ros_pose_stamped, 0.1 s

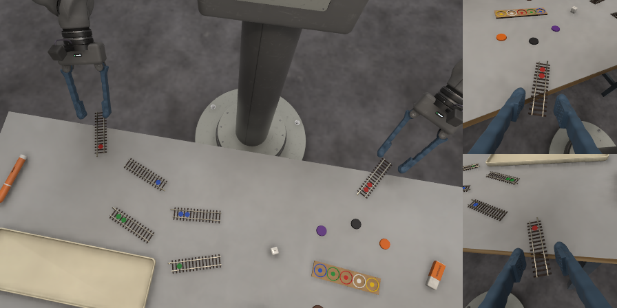R 270 -406 41, 74 15 -66, 21 -98 0, 44. L 282 335 39, 65 -41 -65, -54 -84 -1, 44. Camera 561 -25 838, -28 -3 -96, -15 99 1
right_pose: {position: {x: 0.2695, y: -0.4063, z: 0.0409}, orientation: {x: -0.906, y: -0.095, z: -0.410, w: 0.042}}
right_gripper: {position: 0.0437}
left_pose: {position: {x: 0.2817, y: 0.3351, z: 0.0389}, orientation: {x: 0.871, y: -0.255, z: 0.405, w: 0.116}}
left_gripper: {position: 0.0440}

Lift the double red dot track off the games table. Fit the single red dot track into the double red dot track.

right_pose: {position: {x: 0.2677, y: -0.4065, z: 0.0401}, orientation: {x: -0.920, y: -0.118, z: -0.372, w: 0.048}}
left_pose: {position: {x: 0.2818, y: 0.3352, z: 0.0389}, orientation: {x: 0.870, y: -0.256, z: 0.404, w: 0.116}}
